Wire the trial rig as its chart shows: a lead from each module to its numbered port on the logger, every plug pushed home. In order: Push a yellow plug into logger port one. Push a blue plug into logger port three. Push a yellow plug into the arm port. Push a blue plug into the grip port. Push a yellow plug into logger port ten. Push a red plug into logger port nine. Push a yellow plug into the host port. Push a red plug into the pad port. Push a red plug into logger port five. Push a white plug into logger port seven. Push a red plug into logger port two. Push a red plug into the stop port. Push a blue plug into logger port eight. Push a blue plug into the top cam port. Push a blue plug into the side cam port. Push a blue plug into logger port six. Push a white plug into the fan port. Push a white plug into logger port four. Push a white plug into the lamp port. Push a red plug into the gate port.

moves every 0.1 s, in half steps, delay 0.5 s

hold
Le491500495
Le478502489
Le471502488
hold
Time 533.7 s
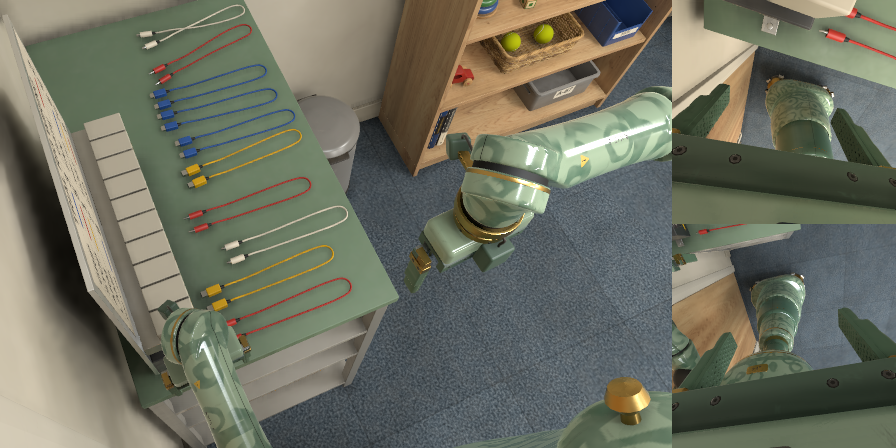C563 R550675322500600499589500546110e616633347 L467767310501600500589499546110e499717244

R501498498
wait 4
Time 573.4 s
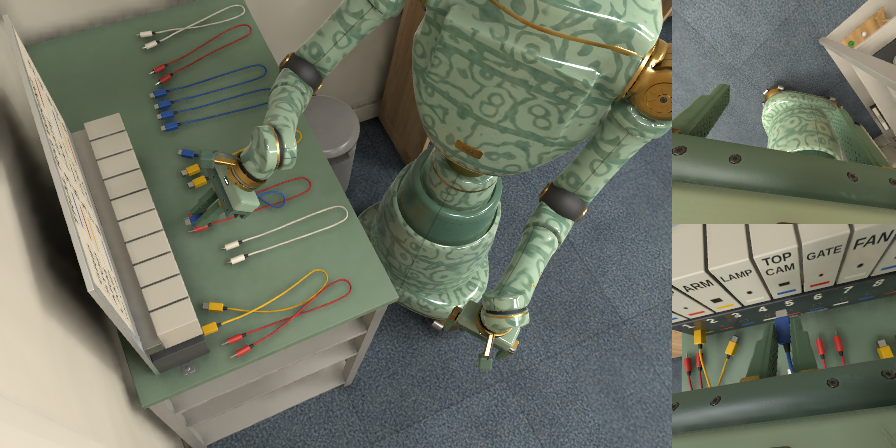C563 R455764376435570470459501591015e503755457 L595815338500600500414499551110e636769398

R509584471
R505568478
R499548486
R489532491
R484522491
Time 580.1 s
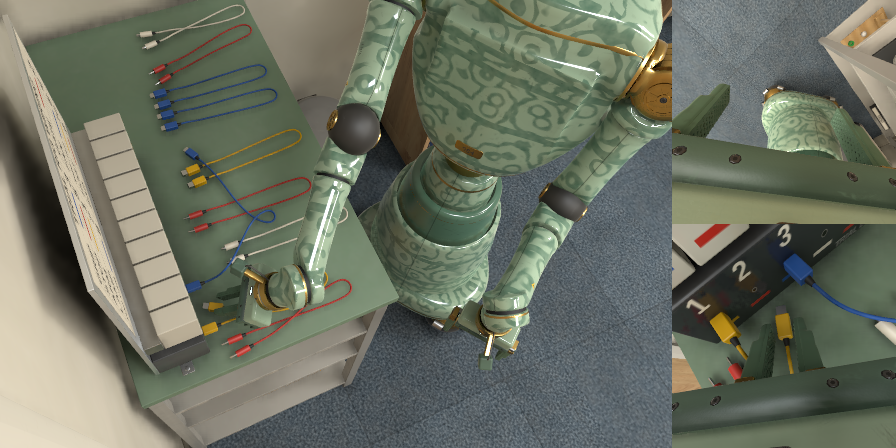C563 R465795348430571504507502600022e523734413 L595815338499600500414499551110e636769398

R499506504500490500500
R494510500500496500500
R489514501
R489516501
R490516502
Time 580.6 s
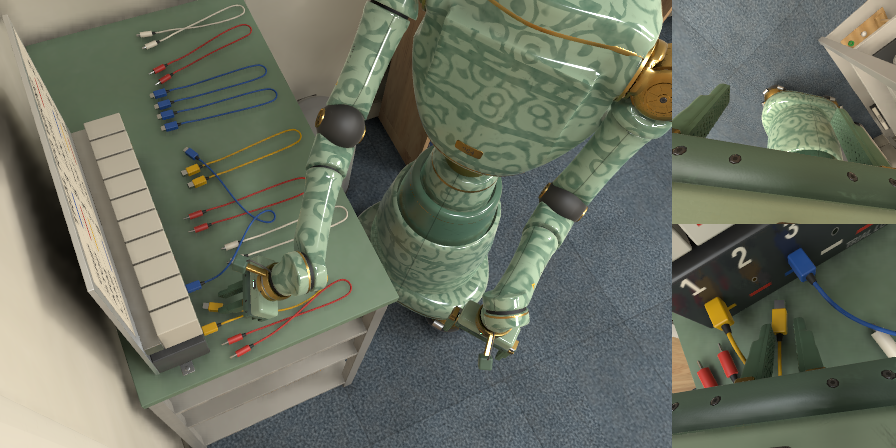C563 R465796350430571493490500600022e520746424 L595815338499600500414499551110e636769398

R492516504501500498478
hold
hold
hold
hold
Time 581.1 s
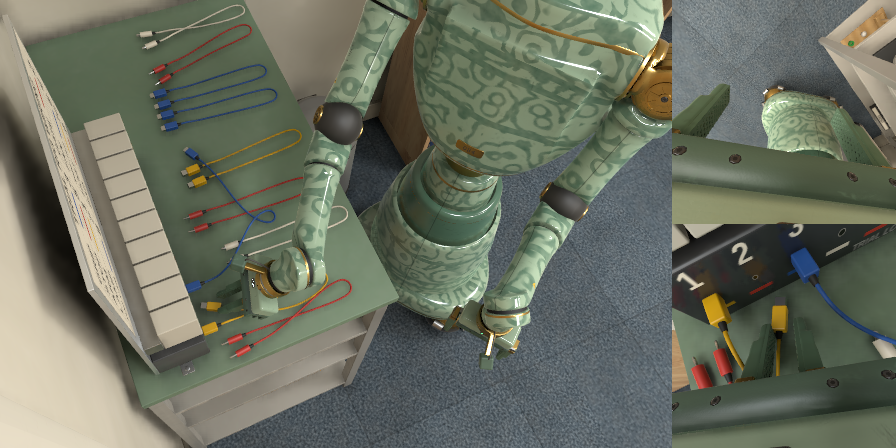C563 R464796350429570490487500599022e520745424 L595815338499600500414499551110e636769398

hold
R508502506498498499500
R522498511496494499500
R531496516497490500500
R528496516498490499500
R517500511500492500500
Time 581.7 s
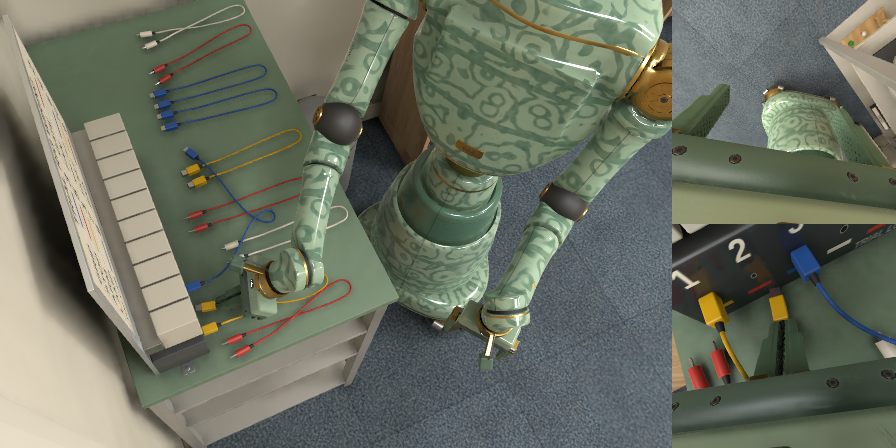C563 R464798350430571490487500599005e519746424 L595815338499600500414499551110e636769398

R505500504500498500517
R500500500500500500500
hold
hold
R502498501
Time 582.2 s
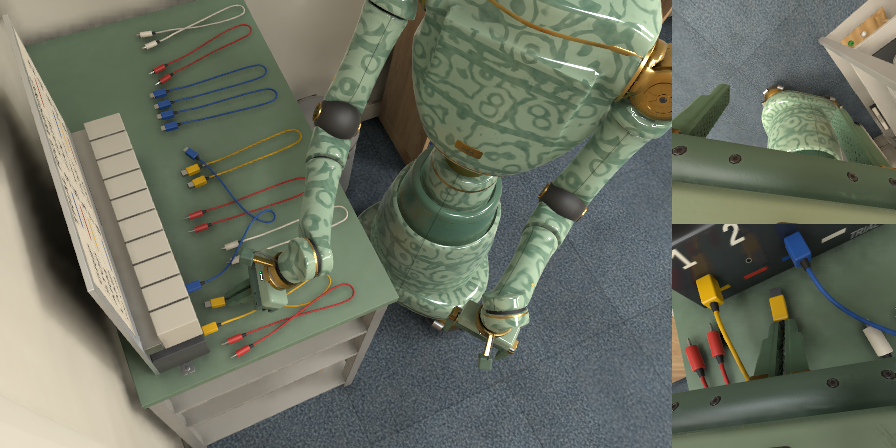C563 R469797353431571484480503598005e520753433 L595815338499600500414499551110e636769398

R502488501
R500480500
R500484500
hold
hold
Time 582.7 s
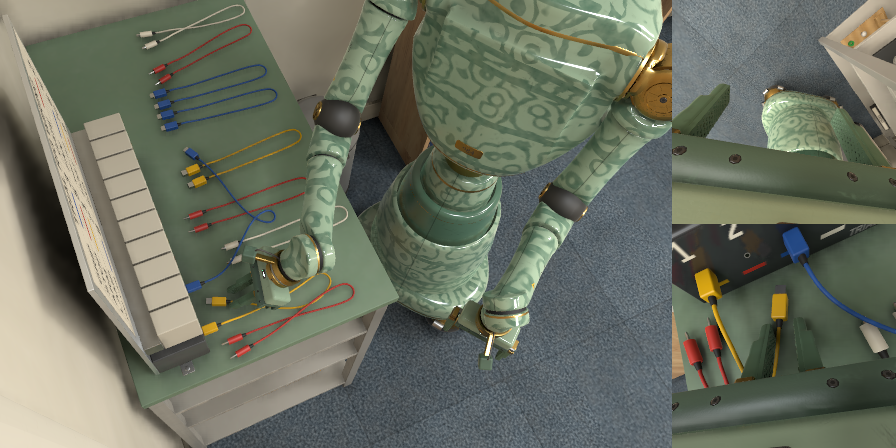C563 R470797353431571484479502598022e520753433 L595815338499600500414499551110e636769398

hold
R494500498500508500503
R488498495500514500500
R484498494500518500500
R485498495500518500500
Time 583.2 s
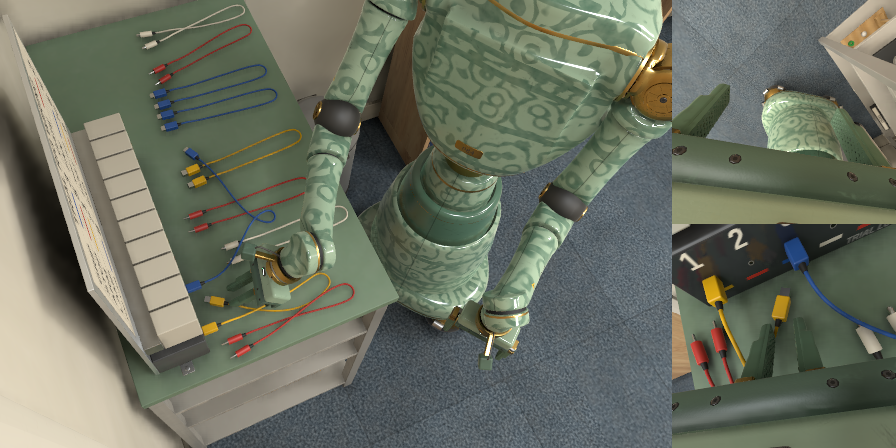C563 R470795353431571484479502598022e520754433 L595815338500600500414499551110e636769398

R485498495500518500500
R488500495500516500500
R490504497500512500500
R488508498500506500500
R487512500
